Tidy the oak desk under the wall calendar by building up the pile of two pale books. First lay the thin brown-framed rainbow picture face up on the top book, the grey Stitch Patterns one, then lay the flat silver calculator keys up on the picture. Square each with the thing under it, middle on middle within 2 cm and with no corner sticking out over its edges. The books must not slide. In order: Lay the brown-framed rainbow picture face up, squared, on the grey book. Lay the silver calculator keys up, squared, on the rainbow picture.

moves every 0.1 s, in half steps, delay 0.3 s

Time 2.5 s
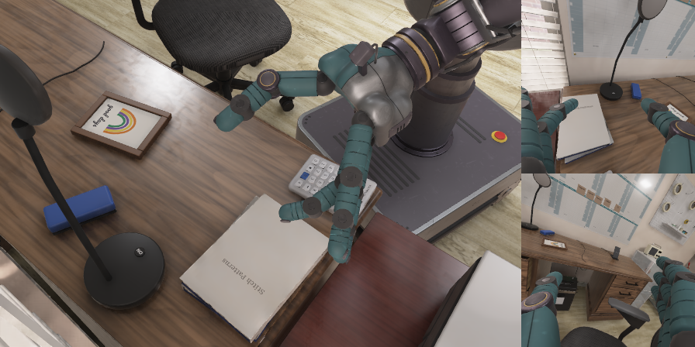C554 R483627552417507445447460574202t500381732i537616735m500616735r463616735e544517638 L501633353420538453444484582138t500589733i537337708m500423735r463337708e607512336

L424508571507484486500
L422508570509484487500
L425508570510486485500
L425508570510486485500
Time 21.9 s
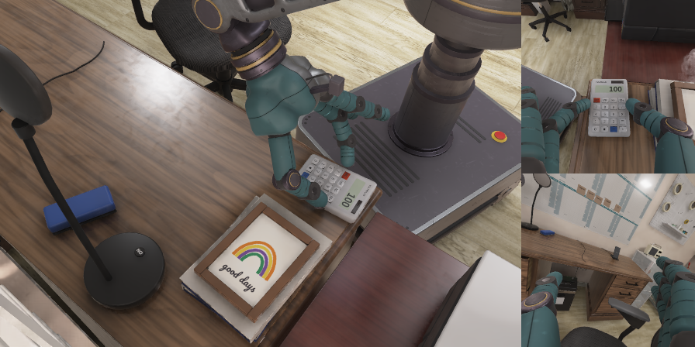C554 R483628552417507445447460574202t500381732i537616735m500616735r463616735e544517638 L533668372552578466446500416077t500554732i537344714m500448735r463336706e571538361

Li500494494
Lm500501500
Lt500498500i500497497m500500501
L503498499t500495500m500500501
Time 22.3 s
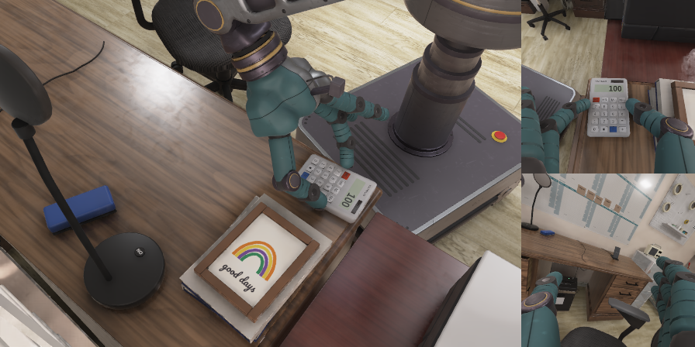C554 R483627552417507445447460574202t500381732i537616735m500616735r463616735e544517638 L533669372552579466446499416078t500554732i537339710m500448734r463336706e571538361

L503494499m500501500
Lm500501499
Lt500495500
Lt500495500
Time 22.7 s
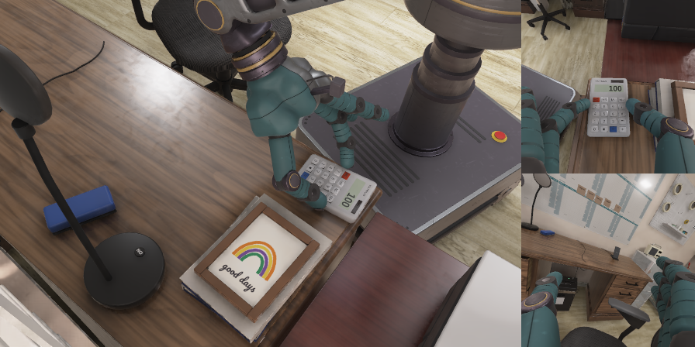C554 R483628552417507445447460574202t500381732i537616735m500616735r463616735e544517638 L533669372551579466446499416079t500554732i537341711m500447735r463336706e571538361

Lt500495500
Lt500495500
Lt500495500
Lt500495500
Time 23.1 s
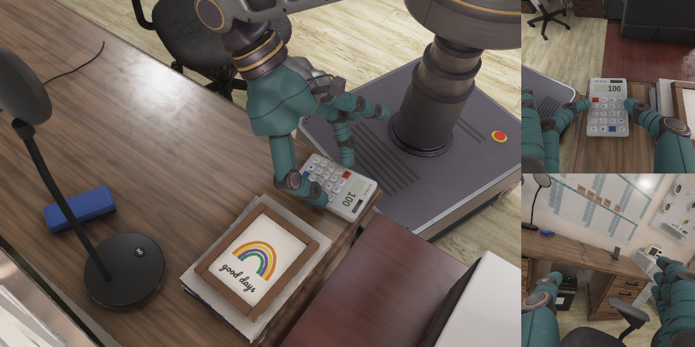C554 R483627552417507445447460574202t500381732i537616735m500616735r463616735e544517638 L533669372551579466445500416074t500550732i537341711m500448734r463336706e572537360

Lt500495500
Lt500495500
Lt500495500
Lt500495500
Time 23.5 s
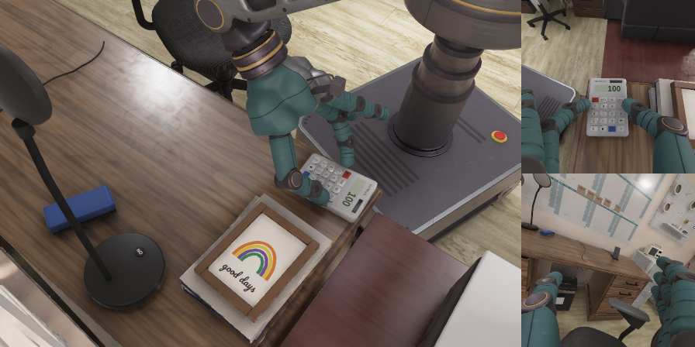C554 R483627552417507445447460574202t500381732i537616735m500616735r463616735e544517638 L533668372551579466446499416069t500545732i537341711m500448734r463336706e572537360

Lt500495500
Lt500495499i500496497m500508499r500501501
Lt500487496i500501500m500523496r500504504
Lt500479493i500506505m500536491r500508506
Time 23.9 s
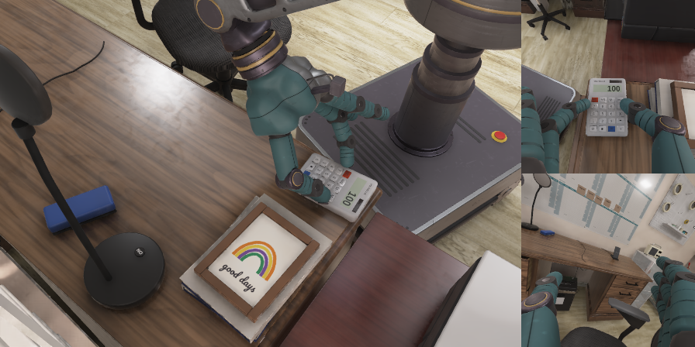C554 R483627552417507445447460574202t500381732i537616735m500616735r463616735e544517638 L533668372551579466446499416065t500541732i537341711m500448734r463336706e572537360

Lt500477491i500510508m500538489r500510508
L503498499i500510508r500510508
L503490499i500510508r500510507
L503478499i500511507r500511507
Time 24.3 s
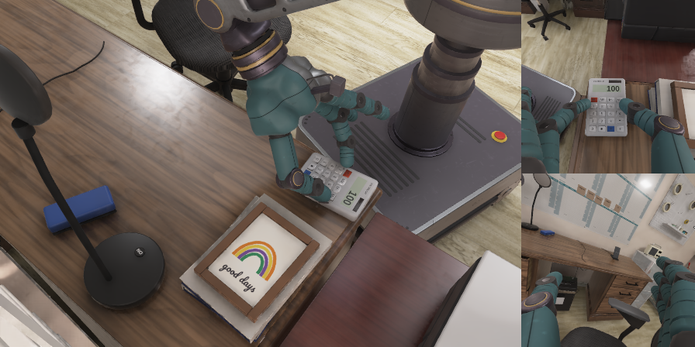C554 R483627552417507445447460574202t500381732i537616735m500616735r463616735e544517638 L533668372551579466446500416062t500539732i537342712m500449734r463340709e572537360

L499458497500506500500i500510507r500511507
L497444493500512500500r500510506
L496444492500522500500i500507504r500509505
L492452490500530500500i500502501r500509505e503462492
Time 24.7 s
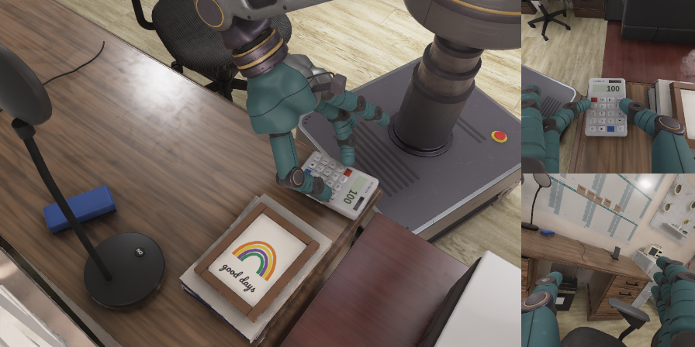C554 R483628552417507445447460574202t500381732i537616735m500616735r463616735e544517638 L533667372551579466445500416062t500539731i537354722m500449734r463353719e572536360

L490458486500534500500i500501500r500507504e501470496
L489460485499534497500i500503501r500506504
L486462481499532497500r500506504
L485466480500532500500i500505503r500507504
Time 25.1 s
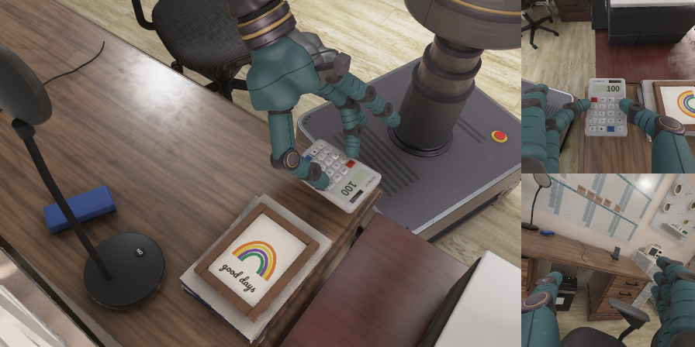C554 R483627552417507445447460574202t500381732i537616735m500616735r463616735e544517638 L532656370544579458432499427062t500539731i537364727m500449734r463365726e573526357

L484470477500534500500i500506503
L481472475498534499500
L479476474500532500500
L479480471501534498500i500502501e519472486
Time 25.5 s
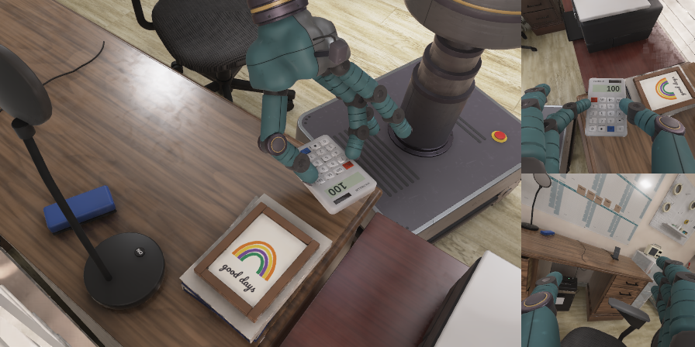C554 R483628552417507445447460574202t500381732i537616735m500616735r463616735e544517638 L528648366532579448415499447062t500539731i537367729m500449734r463372731e574517355

L478482468500534500500e519476486
L479486471500534500500i500502501e523472484
L477486470499534502500e522472486
L478492468502534501500e530476482
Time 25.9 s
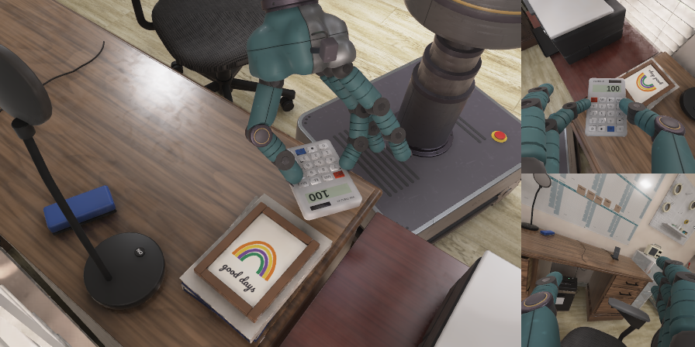C554 R483628553417507445447460574202t500381732i537616735m500616735r463616735e544517638 L523644359517579441404500472062t500539731i537372731m500449734r463375732e577509353

L478492465502534501500
L478496468502534501500
L477496467501534503500
L478498465501536503500
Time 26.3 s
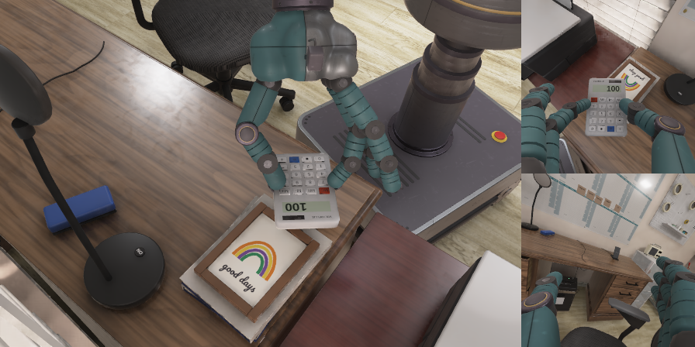C554 R483628553417507445447460574202t500381732i537616735m500616735r463616735e544517638 L516642352501579438400500498062t500539731i537373732m500449734r463375732e582503350

L477502467502536501500
L480504466502534501500
L478506468502534501500
L480510469502534501500e539498479
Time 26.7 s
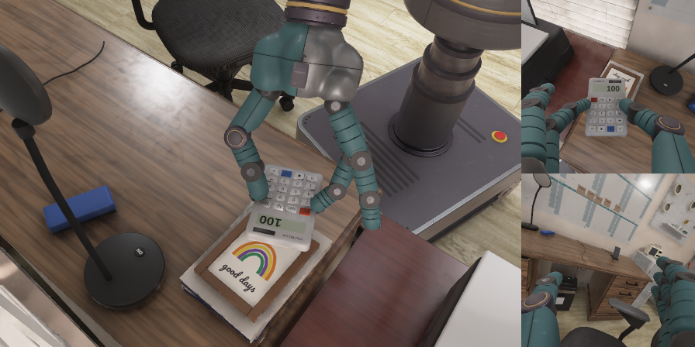C554 R483627552417507445447460574202t500381732i537616735m500616735r463616735e544517638 L510642345484579440403500525062t500539731i537373732m500449734r463375732e589498347

L482512470501530503500
L485514473501526503500
L488516479502520501500
L490516486502512501500
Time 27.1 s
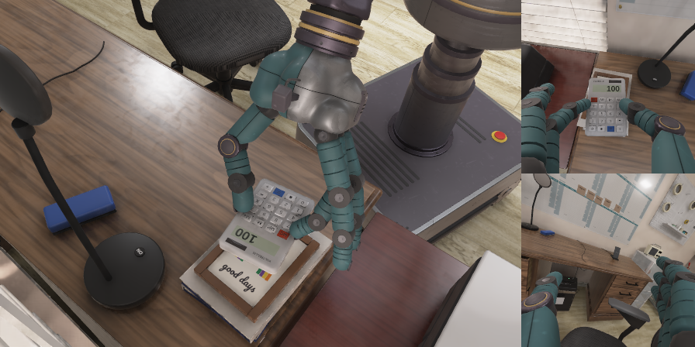C554 R483627552417507445447460574202t500381732i537616735m500616735r463616735e544517638 L504644338470579447413501550062t500539731i537374732m500449734r463375732e596495343

L497514493
L502508497501500503500
hold
hold
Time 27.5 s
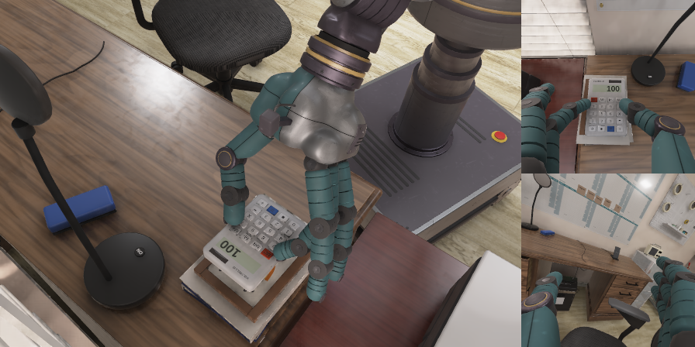C554 R483627552417507445447460574202t500381732i537616735m500616735r463616735e544517638 L500648334462579452422500563062t500539731i537374732m500449734r463375732e600496341

hold
L505498496500502500500
L508502491
L512510486
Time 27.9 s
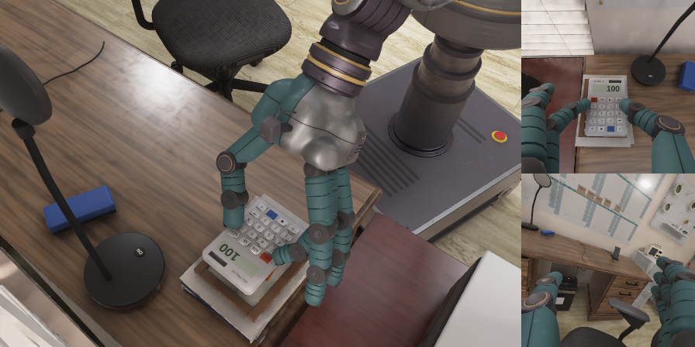C554 R483627552417507445447460574202t500381732i537616735m500616735r463616735e544517638 L500649333461579452422499563062t500539731i537374732m500449734r463375732e600498340

L514516487
L510518492
L504516498
L503510499
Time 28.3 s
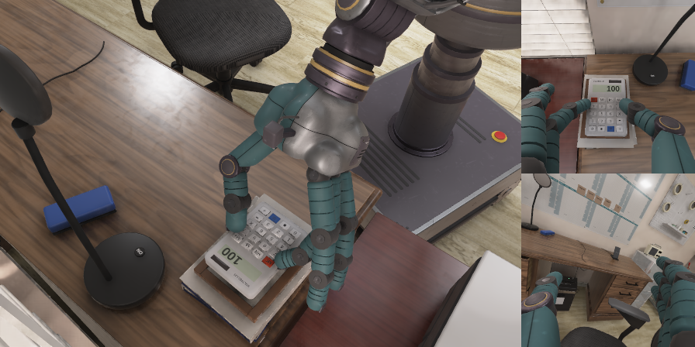C554 R483627552417507445447460574202t500381732i537616735m500616735r463616735e544517638 L502651332461579453423499564062t500539731i537374732m500449734r463375732e601498340

L503504499
hold
hold
L503500499t500480494i500497498m500534491r500497498
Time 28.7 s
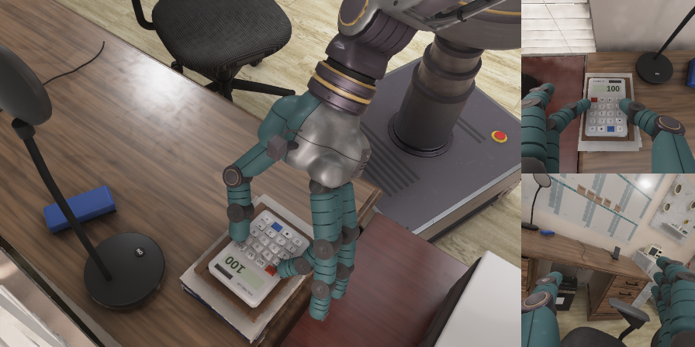C554 R483627552417507445447460574202t500381732i537616735m500616735r463616735e544517638 L502654331460579453423500564062t500539731i537374732m500449734r463375732e601501339

L503498499t500495498i500482490m500519496r500481490
L503496499t500512500i500476486m500502499r500469482
Lt500518500i500469479m500496500r500473483
L503494499t500519500i500481486m500492501r500480485
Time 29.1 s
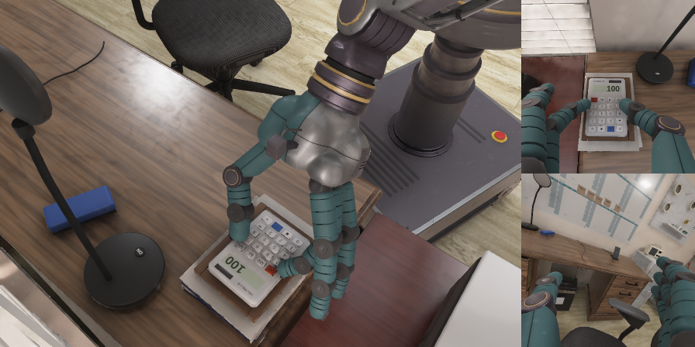C554 R483628552417507445447460574202t500381732i537616735m500616735r463616735e544517638 L502654331461579452423500564062t500540731i537373732m500449734r463375732e601501339

Lt500516500i500486489m500493501r500488490
L502494501t500506500
L502492501t500500501
L503486499
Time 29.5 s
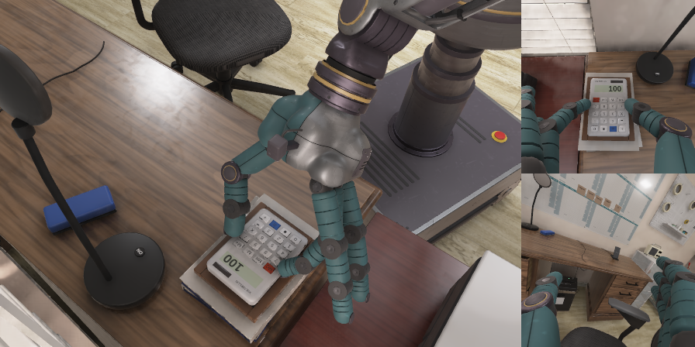C554 R483627552417507445447460574202t500381732i537616735m500616735r463616735e544517638 L503654331461579453423500564079t500554731i537342712m500447734r463344713e602501339

L503478499t500502500m500496500
L503464502t500508500m500490500
L507448505t500514500m500485500
L514430512t500513500m500487500e517446504
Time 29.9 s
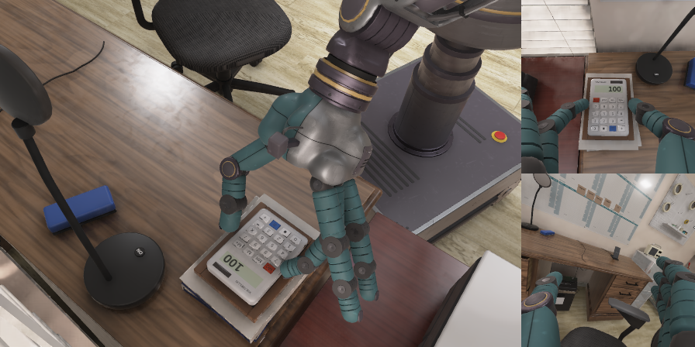C554 R483628552417507445447460574202t500381732i537616735m500616735r463616735e544517638 L503653331460579453423499564087t500560732i537337708m500445734r463336707e602500339

L521420522
L528424529
L530432533
L528452529
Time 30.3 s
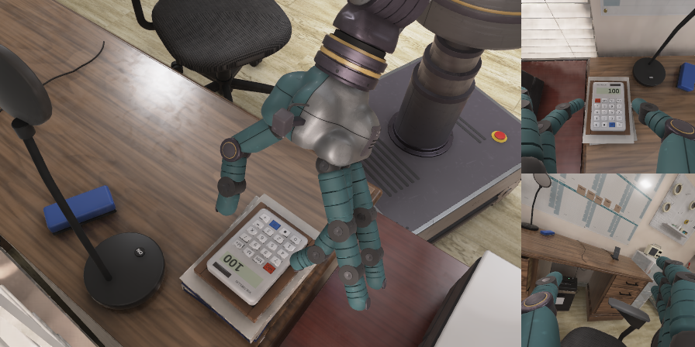C554 R483628552417507445447460574202t500381732i537616735m500616735r463616735e544517638 L504642332460579453423499564111t500570732i537337708m500431735r463336707e605491340

L521468522
L513482514
L507490507
hold
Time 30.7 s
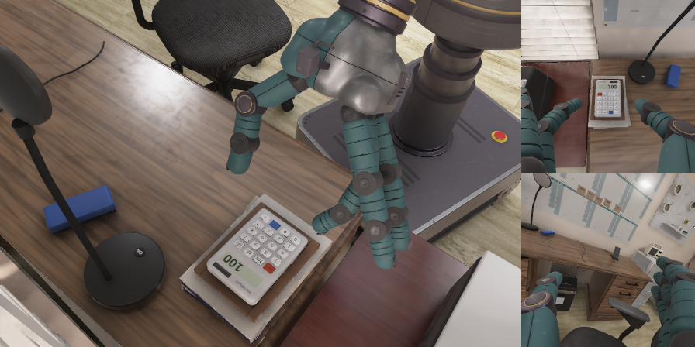C554 R483627553417507445447460574202t500381732i537616735m500616735r463616735e544517638 L510628339460579453423499564118t500574732i537337708m500428735r463336707e609477342

hold
hold
hold
L503496499
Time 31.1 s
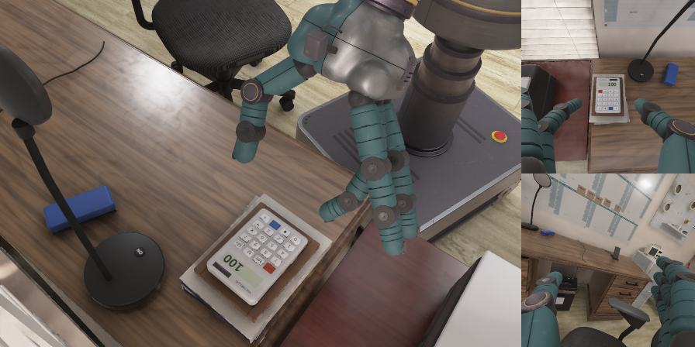C554 R483628552417507445447460574202t500381732i537616735m500616735r463616735e544517638 L511626341460579453423499564118t500574732i537337708m500428735r463336707e609475343

hold
hold
hold
hold
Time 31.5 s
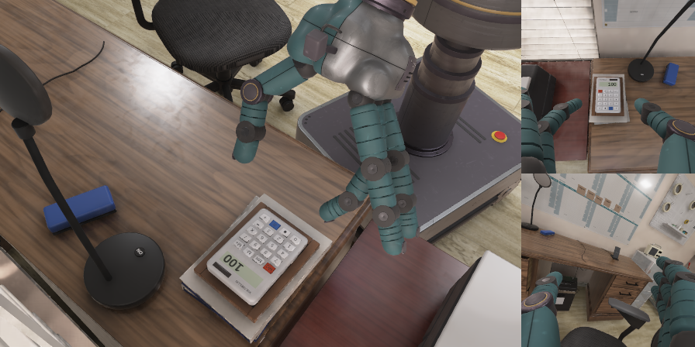C554 R483627552417507445447460574202t500381732i537616735m500616735r463616735e544517638 L511626341460579453423499564118t500574732i537337708m500428735r463336707e609475343

hold
hold
hold
hold
